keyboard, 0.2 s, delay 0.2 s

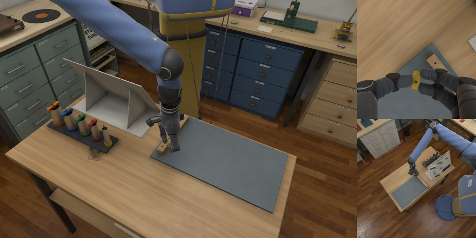R -14 742 627, 0 100 -1, -32 1 95, 9, tips 0 -17 158, 15 15 160, -15 14 160. Base. Camera 853, 2 70 72, 100 -3 0

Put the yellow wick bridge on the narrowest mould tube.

> a37 r6 w17 q8 x9
